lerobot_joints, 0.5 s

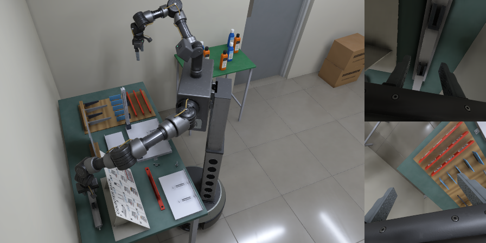R joints -34 137 37 105 -72 34 138, 481 -413 1256, 0 0 -100, 0 100 0, 110. L joints 88 51 -124 61 -47 23 49, 576 523 927, 11 -18 -98, 86 51 1, 52. Torso joints 861. Base. Camera -25 1339 2428, 7 -69 -72, -99 -13 3
{"right_j1.pos": -34.0, "right_j2.pos": 136.8, "right_j3.pos": 37.0, "right_j4.pos": 104.7, "right_j5.pos": -72.0, "right_j6.pos": 33.8, "right_j7.pos": 138.4, "right_grip.pos": 100, "left_j1.pos": 88.0, "left_j2.pos": 50.5, "left_j3.pos": -124.4, "left_j4.pos": 61.4, "left_j5.pos": -47.3, "left_j6.pos": 22.9, "left_j7.pos": 49.2, "left_grip.pos": 47, "t1.pos": 860.6, "forward.pos": 0.0, "left.pos": 0.0, "turn_left.pos": 0.0}

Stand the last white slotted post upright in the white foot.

{"right_j1.pos": -34.1, "right_j2.pos": 136.8, "right_j3.pos": 37.0, "right_j4.pos": 104.6, "right_j5.pos": -72.0, "right_j6.pos": 33.9, "right_j7.pos": 138.4, "right_grip.pos": 100, "left_j1.pos": 85.6, "left_j2.pos": 49.3, "left_j3.pos": -124.1, "left_j4.pos": 58.8, "left_j5.pos": -46.2, "left_j6.pos": 23.9, "left_j7.pos": 49.1, "left_grip.pos": 47, "t1.pos": 860.7, "forward.pos": -0.1, "left.pos": 0.0, "turn_left.pos": 0.0}
